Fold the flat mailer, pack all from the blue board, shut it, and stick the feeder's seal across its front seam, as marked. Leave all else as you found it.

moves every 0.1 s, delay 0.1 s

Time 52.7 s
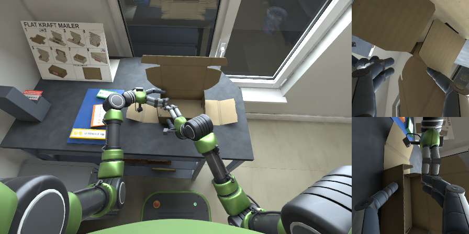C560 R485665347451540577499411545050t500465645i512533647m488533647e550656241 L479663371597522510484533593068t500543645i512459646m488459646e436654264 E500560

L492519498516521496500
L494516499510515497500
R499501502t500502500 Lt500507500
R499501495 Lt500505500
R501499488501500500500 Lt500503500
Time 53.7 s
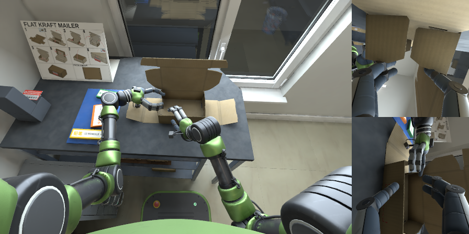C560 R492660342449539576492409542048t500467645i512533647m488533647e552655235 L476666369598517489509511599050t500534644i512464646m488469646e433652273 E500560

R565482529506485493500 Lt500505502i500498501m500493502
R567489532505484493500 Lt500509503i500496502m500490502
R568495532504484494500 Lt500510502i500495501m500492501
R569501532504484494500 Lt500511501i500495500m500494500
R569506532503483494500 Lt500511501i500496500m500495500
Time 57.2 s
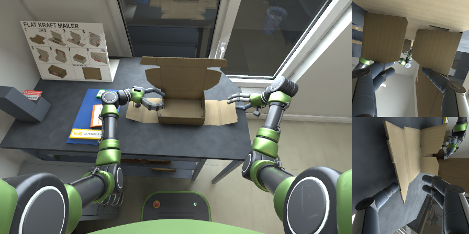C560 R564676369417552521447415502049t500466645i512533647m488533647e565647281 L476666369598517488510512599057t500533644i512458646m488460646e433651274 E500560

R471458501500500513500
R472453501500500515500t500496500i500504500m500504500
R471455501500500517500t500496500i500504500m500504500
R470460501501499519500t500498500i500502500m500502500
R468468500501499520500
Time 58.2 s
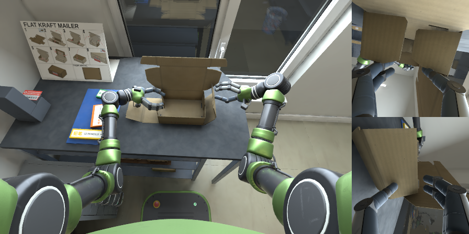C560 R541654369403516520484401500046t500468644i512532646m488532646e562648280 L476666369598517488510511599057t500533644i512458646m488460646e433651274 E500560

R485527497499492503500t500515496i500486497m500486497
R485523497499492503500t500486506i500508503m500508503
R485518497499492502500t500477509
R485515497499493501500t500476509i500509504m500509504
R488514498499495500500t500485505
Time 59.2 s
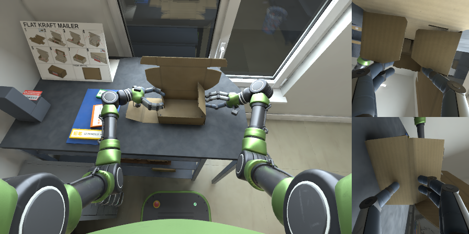C560 R533668367401514505486401500038t500468648i512524647m488524647e560647282 L476666369598517488510511599057t500533644i512458646m488460646e432651274 E500560

R495507501499500486500t500503499
R495508501499500487500t500504498i500497499
R496508501499501488500t500505498m500496499
R495509500499501489500i500493499m500494499
R495510500499501491500i500491498m500491498
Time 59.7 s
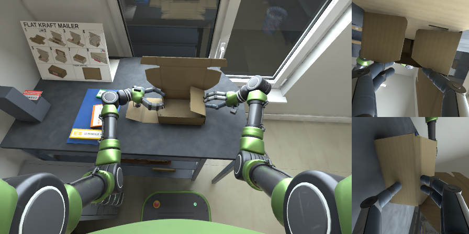C560 R532670367404529504471404500039t500473646i512529647m488529647e558647283 L476666370598517488510511599057t500533644i512458646m488460646e432651274 E500560

R495512501499500492500i500489498m500489498
R496512501i500487498m500488498
R497511500499501493500i500485498m500486498
R495504500501504482500i500484497m500484497
R492496499503509467500t500503500i500490498m500491498
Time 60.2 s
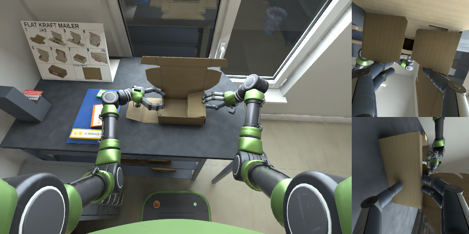C560 R532672367407536505464407501038t500475645i512531648m488531647e557647282 L476666370598517488510511599058t500534644i512458646m488460646e433651274 E500560

R488494498507513455500t500507498i500492498m500492498
R485497498510516449500t500507498m500494499
R486498498514516447500t500506498
R488499498517514447500t500505499i500493499m500494499
R490502498518511455500t500505499
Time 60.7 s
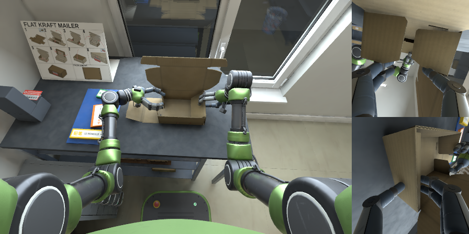C560 R529672367439576521422437503028t500480644i512526646m488526646e548650276 L476666369598517488510511599057t500533644i512458646m488460646e433651274 E500560

R492505498517508464500t500506499
R495505499512504472500t500508498i500495499m500497499
R498504500507502477500t500509497i500495499m500497499
Rt500509497i500494499m500496499
R501502501t500509497i500494499m500496500
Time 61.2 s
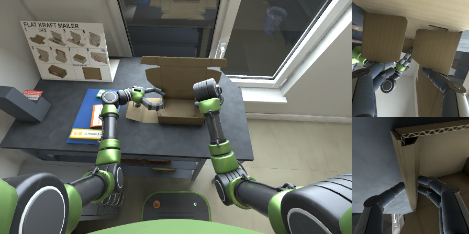C560 R527673366484590541402480504022t500482644i512523646m488521645e541653268 L476666370598517488510511599058t500534644i512458646m488460646e433651274 E500560

R504503501501500500500t500510497i500493499m500496500
R506503501500500505500t500510497i500493499m500495500
R506503501500500506500t500511496i500491498m500494499
Ri500489497m500492498
Rt500510496i500488497m500490497
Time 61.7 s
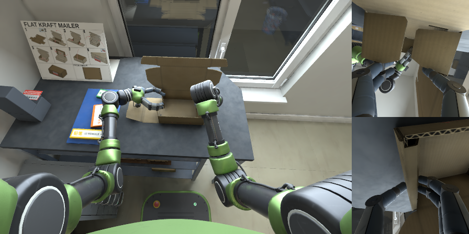C560 R528674366486590542402483504019t500485644i512523646m488521646e541653268 L476666370598517488510511599058t500534644i512458646m488460646e433651274 E500560

Rt500511496i500487496m500489497
R503503501500501500500t500511495i500486496
Rt500512495i500485496m500488496
hold
Rt500513494i500484495m500486495
R503502501500500501500
R504503501500500508500t500514493i500483494m500485495
R505503501501500517500
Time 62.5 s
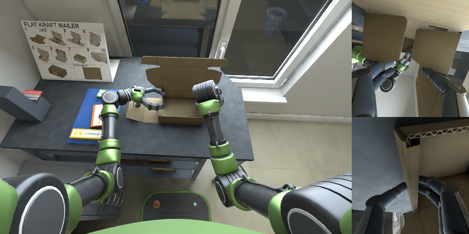C560 R529674366484589542402480504018t500486643i512523646m488521646e542653267 L476666370598517488510511599058t500534644i512458646m488460646e433651274 E500560

R506502500501501524500t500516493i500481494m500484495
R506502500501501528500m500483494
R504501500501501529500t500516493i500482494m500482494
R504501500501500527500
R503500501501500520500t500516493i500481493m500479492
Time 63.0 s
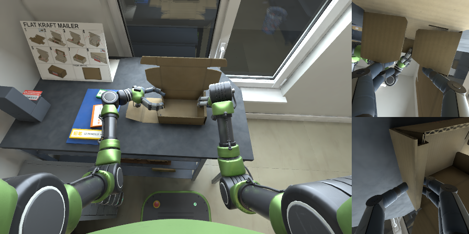C560 R529674366460581543411455504015t500489642i512520646m488522646e545654264 L476666369598517488510511599058t500534644i512458646m488460646e433651274 E500560

R501499501t500516493i500483493m500478491
Rt500518492i500484493m500477490
hold
Rt500519491m500476489
hold
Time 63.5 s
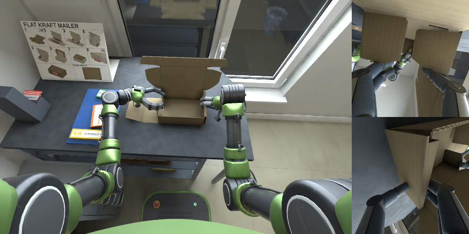C560 R530674366448574543419441503010t500490641i512515645m488520646e547654263 L476666369598517488510511599058t500534644i512458646m488460646e433651274 E500560

R499499501500501500500
R497499501500501491500
R496500501499501481500
R495500501499501472500
R494501501499501469500
R495501501499500476500
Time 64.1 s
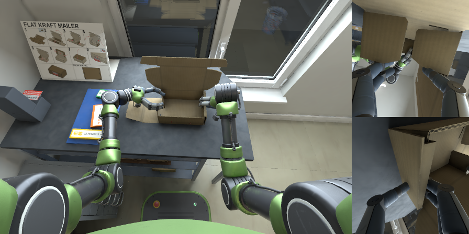C560 R530674366460581543411454504008t500491641i512514645m488518645e545654264 L476666370598517488510511599058t500534644i512458646m488460646e433651274 E500560

R496500501t500516493i500487495m500481492
Rt500512496i500491497m500486495
R499498501500501497500t500508497i500495498m500491497
R500488501504502498500t500503498i500498499m500497499
R502476501507502498500t500500499i500501500m500501500
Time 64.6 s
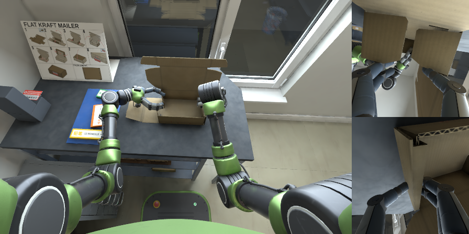C560 R529674366478588542404474504008t500489643i512513644m488516644e543653266 L476666370598517488510511599057t500534644i512459646m488460646e433651274 E500560

R503466501507502503500t500500499i500502500m500502500
R506464501505501508500 Lt500509501
R512474500502501511500
R516489500501500511500i500499500m500499500
R514504500t500496502i500501501
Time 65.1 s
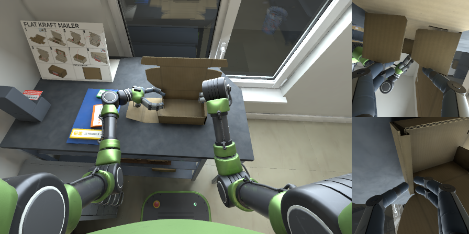C560 R531663367475584549405469504011t500488642i512515644m488518645e543653267 L476666369598517488510511599057t500534645i512459646m488460646e433651274 E500560

R509512500t500493502i500503501m500501501
R504516500t500493503i500504502m500502502
R502518500t500495502
R501518500 L500509500
hold
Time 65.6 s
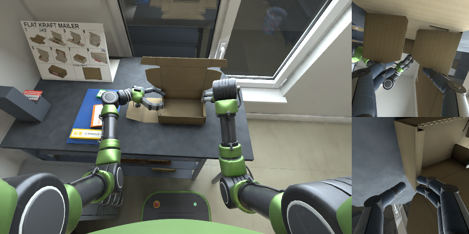C560 R534664367469581550408462503022t500481645i512522646m488519646e545654265 L476666370598517488510511599058t500535645i512460646m488460646e433651274 E500560

hold
R498513500i500494502
R498503500498500498500i500492502
R498494500i500491502
R498493501i500490501
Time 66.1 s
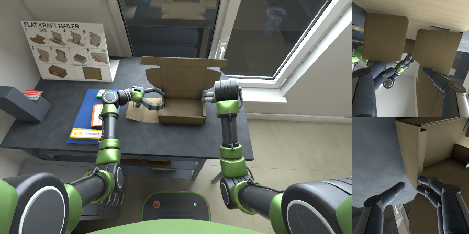C560 R535665367467580550408461504024t500480645i512524646m488519647e546654265 L476666370598517488510511599058t500535645i512460646m488460646e433651275 E500560

R498494501
hold
Ri500502499
Rt500499500i500504499
Ri500505500m500501500
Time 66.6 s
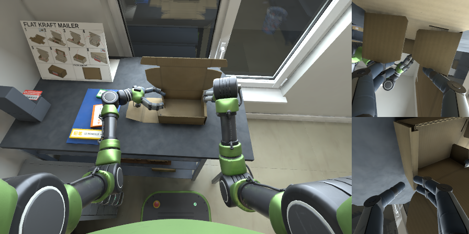C560 R534663366469582549407462504019t500480645i512515647m488519647e545653266 L476666369598517488510511599058t500534645i512460646m488460646e433651274 E500560

hold
Ri500502500
R501500501
R501501501
hold
hold
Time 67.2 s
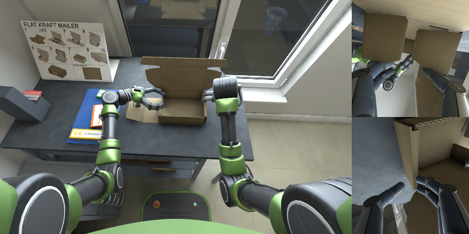C560 R534663366469582549407462504023t500479645i512520646m488520647e545653266 L476666369598517488510511599058t500534645i512460646m488460646e433651274 E500560

hold
R496486497497490498500t500491500i500509500m500508500 L504508498
R491474494495479496500t500487500i500513500m500513500 L508506495
R484474491493470494500t500488500 L507503491
R478485488492465493500 L501498488
R474496489493464492500 L489493489
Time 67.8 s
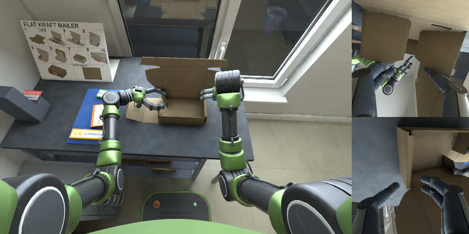C560 R532657364464585538407466487046t500467645i512531647m488531647e545652270 L477666368598517489509512599061t500539645i512461646m488460646e434652272 E500560

R473503491494463491500 L476488492497500500500t500492500i500509500m500510500
R473506495497463490500 L461482495491498502500t500480497i500517498m500517498
R473510498499464489500 L451479498483496504500t500470493i500524496m500525496
R474514500500464488500 L451482501475491507500t500471490i500523494m500524494
R476519502501465487500 L457489503471488510500t500510503i500492502m500493502
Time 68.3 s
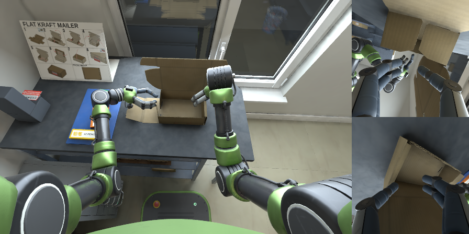C560 R521658361463592513420475446050t500466645i512533647m488533647e542651273 L466661365598518489507522597023t500519642i512479644m488478644e432652270 E500560

R479525504502466486500 L465495506470485512500t500520506
R486521503502475489500 L476498505478488510500m500483504
hold
Lt500503500
L499499500498499501500
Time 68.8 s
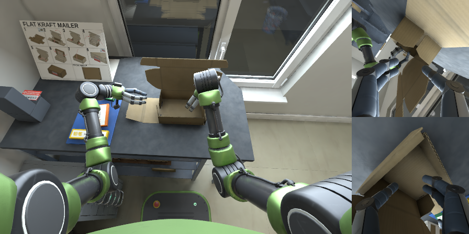C560 R515666362474597503441487420050t500466645i512533647m488533647e540651273 L455659367596528497489550586049t500533646i512468647m488468647e429651273 E500560

R501500499501499500500
hold
hold
hold
R498504499500495498500 L497499500496498502500
R495512500501490496500 L492499502491495505500
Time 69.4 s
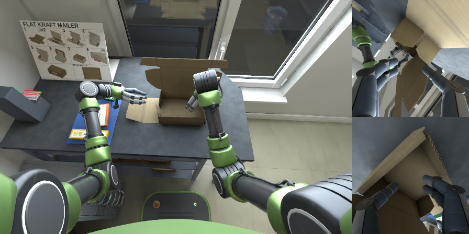C560 R515666362474597504442488420050t500466645i512533647m488533647e540651272 L455659368596528497488551585050t500534646i512467647m488467647e428651273 E500560

R493529504502483493500 L485500505484490509500
R493544507504479492500 L479502507478486512500
R495544507504483493500 L475505507474483514500
R497535504503489496500 L473507507472481515500
R499522501 L472508506471480516500
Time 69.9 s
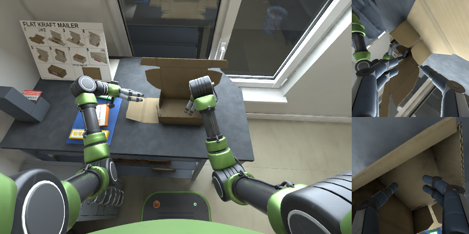C560 R513677364482598502458493410050t500466645i512533647m488533647e540652270 L449660370592538502472565571050t500534646i512467647m488467647e427649276 E500560

R500516499 L471510506472479516500
R500513499 L470512507473478517500
R500511499 L471514507475477517500
R500511498 L477518507478478516500
L484522506482480514500
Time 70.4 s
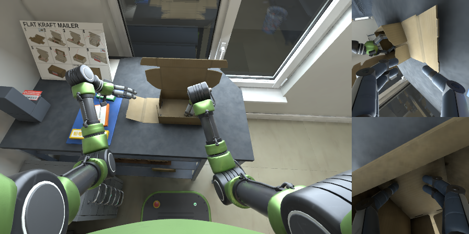C560 R513682365483599504461497408049t500467645i512533646m488533647e540652268 L437665373581558509442575532050t500534646i512467647m488467647e426646284 E500560

Rt500498501i500500501 L493524505488484511500
L499522503492488509500
L502516501
Rt500497502 L502509500498496503500
Ri500499502
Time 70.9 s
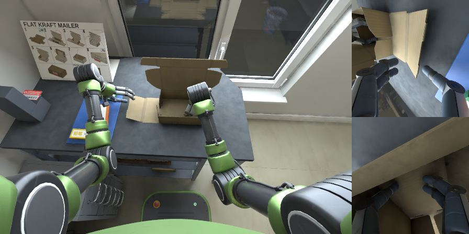C560 R513682365483599504461497408049t500467645i512533646m488533647e540652269 L433673375569571513428569506050t500534646i512467647m488467647e427645287 E500560

R500511498
Rt500496502
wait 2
Rt500495501
L501500501
Rt500494501
hold
L501499501
Rt500494501
hold
Rt500493502
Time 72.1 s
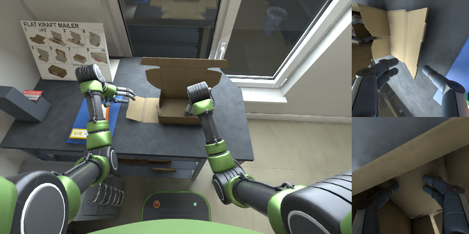C560 R513682366484599504461497408049t500467645i512533647m488533647e540652269 L434674376568572514427568504050t500534646i512467647m488467647e428645287 E500560

hold
L506504500
L515511500
Rt500492501 L524513499499500497500
L531508499499500492500
L532494499499500485500
Rt500492501 L530477499499500478500
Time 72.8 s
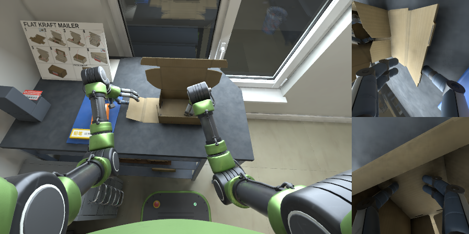C560 R513682366484599504461497408049t500467646i512533647m488533647e540652269 L439677375570570514429570504050t500534646i512467647m488467647e430646286 E500560

L526462499499500472500t500503500i500497500m500497500
L522454499499500468500
Rt500492501 L522453499499500468500t500505500i500495500m500495500
L525456499499501472500t500504500
L529463498499500476500t500501500i500499500m500499500
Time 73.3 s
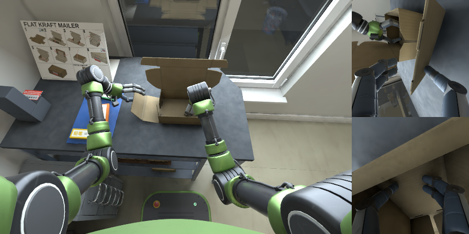C560 R513682366484599504461497408049t500466645i512532647m488533647e540652269 L450664375589543513456590502057t500538646i512464647m488464647e428646286 E500560

Rt500492502i500501501 L532471497498500478500
L531485495498502482500t500497500i500503500m500503500
Rt500491502 L527502495498504487500t500487498i500511498m500511498
L521516495499506491500t500479496i500517497m500517497
Ri500501501 L517525496499507494500t500470490i500525493m500525493
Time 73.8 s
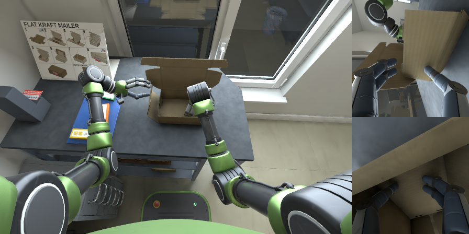C560 R513682366484599504461497408049t500467646i512533647m488533647e540652269 L461653374598517511482598501053t500536645i512466647m488466646e428646286 E500560

Rt500491501 L515527495499508496500t500479494i500518496m500518496
L514524496499508497500t500512505i500492503m500492503
L514520496499508498500t500520509i500488505m500488505
Rt500490501i500502501 L515517496498508499500t500524509
L513515496499507500500i500499501m500499501
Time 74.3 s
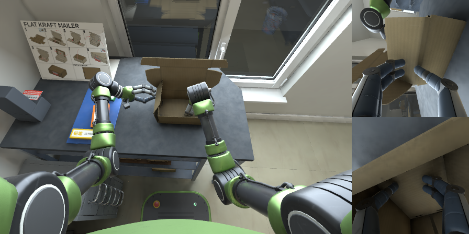C560 R513682366484599504461497408049t500466645i512532646m488533647e540652269 L466662371599511501489599501026t500521644i512478646m488478646e430646287 E500560

L511515497
L507513499500502503500t500503501
L505513500500501505500t500501500
Ri500503501 L506511500500500508500t500500501
L506509500500500511500t500499500
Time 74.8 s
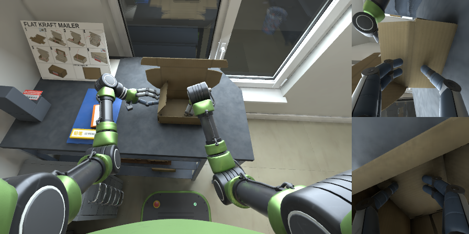C560 R513682366484599504461497408049t500466645i512532646m488533647e541652269 L469667370599513495487599501037t500531647i512476647m488476646e431645288 E500560

L506508500500500513500t500499500
Rt500490502 L506508500500500514500t500499500
Ri500504502 L505509500500500513500t500499499
L505509500500500512500t500498499i500505499m500505499
L505510500500500510500t500497499i500507499
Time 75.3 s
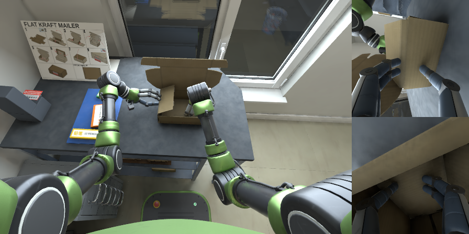C560 R513682366484599504461497408049t500466645i512532646m488533647e540652269 L470670370596527495473596502039t500528647i512472647m488472647e432645288 E500560

L505511500500500509500i500509498m500509499
Ri500505502 L505512500i500511498m500510499
L504512500i500513498m500512498
Ri500506501 L504507500501498511500i500514498m500514498
Rt500491501 L508500499503495526500t500494498i500509498m500509498
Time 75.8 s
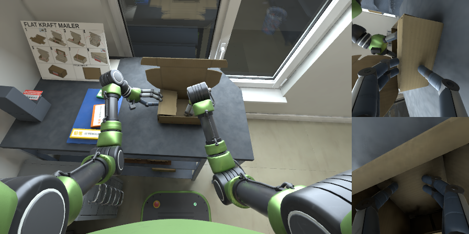C560 R513682366484599504461497408049t500466646i512532647m488533647e540652269 L471672371593536495464593503038t500524646i512469647m488469648e434645288 E500560

L511495498506492539500i500507498m500507498
Ri500506501 L513494498510489548500
L514496497514488551500t500496499m500506499
Ri500506502 L514497497517489553500t500498500i500503500m500503500
L512500498517490548500t500497500i500503500m500503500
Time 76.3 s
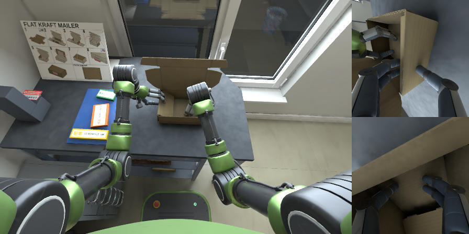C560 R513682366484599504461497408049t500467645i512533646m488533647e540652269 L473672370568573507427568505030t500520644i512473646m488473646e441647284 E500560

L510504498516492539500
Rt500489502 L507505499513495530500t500496499m500501500
L504504499509498525500
L501503500505499519500t500495499
Lt500493498i500504499m500504499
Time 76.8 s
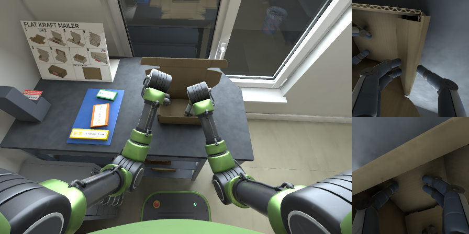C560 R513682366484599504461497408049t500466646i512532647m488533647e540652269 L475673369523593528403522505029t500520645i512474646m488475646e451649279 E500560

Rt500489501i500507502 L497503501501500503500t500493498i500505499m500505499
L495503501500500496500t500493498i500506499m500505499
L494503501500500493500t500492498i500506499m500505499
L495502501t500492498i500507499m500506499
Lt500493498i500508499m500508498
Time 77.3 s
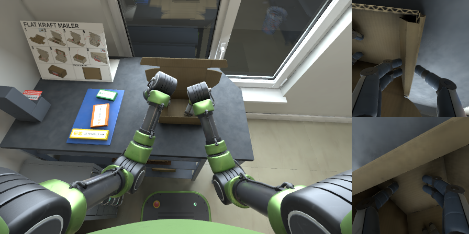C560 R513682366483599504461497408049t500466646i512533647m488533647e540652269 L474674369517594530402516505022t500516644i512476646m488477646e451649278 E500560

Rt500488501 Lt500493498i500510498m500510498
Ri500507501 L499501501t500493498i500511498m500511497
Lt500492497i500512497m500512497
Lt500490496m500512496
Li500513496m500513496
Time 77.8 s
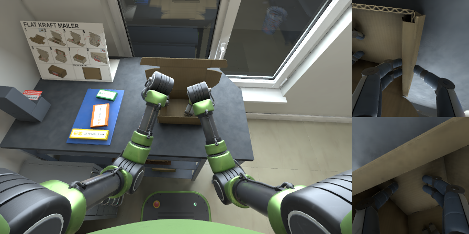C560 R512682366483599504462497408049t500466645i512533646m488533647e540652269 L473674369520593530402519505019t500514643i512477646m488478646e450649277 E500560

Ri500508502 Lt500489496
L499501501500500495500
L498501501500500487500t500487495i500514496m500514495
L497501501499500479500
L496501501499500474500t500485494m500515495
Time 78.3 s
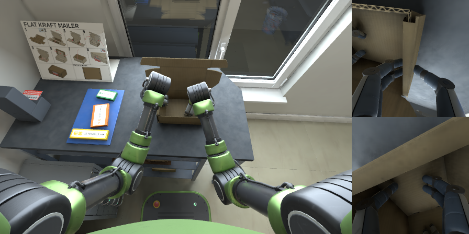C560 R513682366483599504462497408050t500466645i512533646m488533647e540652269 L473674369526592530403525505016t500513643i512479646m488480646e449649277 E500560

L497501501499500472500
L497500501499500471500t500485493i500513495m500516494
L499500501499500476500
L500499501499500484500t500486493m500516493
L502498500t500484493i500510496m500518492
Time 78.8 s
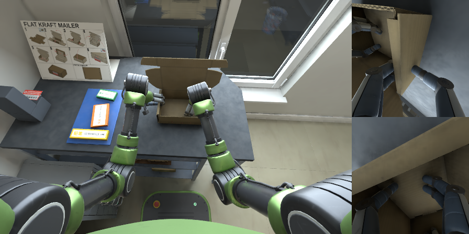C560 R513682366484599504462497408050t500466645i512533646m488533647e540652269 L472674369555579528417556505010t500510642i512485645m488481646e443651274 E500560

Lt500483493i500511496m500520492
hold
Lt500482492i500512495m500522490
hold
L504498500500499504500t500480490i500513494m500523489
L505499500501499514500
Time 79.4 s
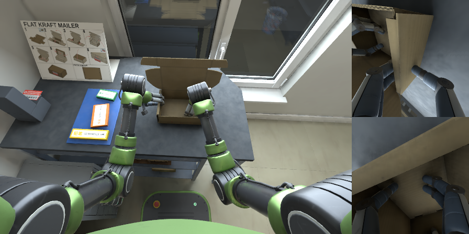C560 R513682365484599504462497408050t500466645i512533646m488533647e540652269 L472674369557577528419558505010t500510642i512485645m488481647e442651274 E500560

Ri500509502 L507499500501500524500t500479490i500515494m500524488
L508500500502500530500
L507500500501500528500
Rt500489502 L506500500501500519500
L504500500t500490495i500507497m500511496
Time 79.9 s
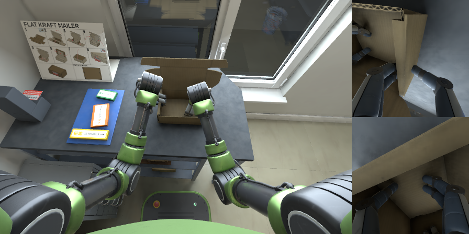C560 R513682366484599504462497408050t500466645i512533647m488533647e540652269 L473674370531590529405531505008t500509642i512486645m488484645e447650276 E500560

Lt500500499i500500501m500499501
Rt500489501 L501493501502499502500t500501500i500498501m500498501
L500481502506498502500t500501499i500498500m500497500
L499470502507498499500m500498500
L497463502506498494500m500499500
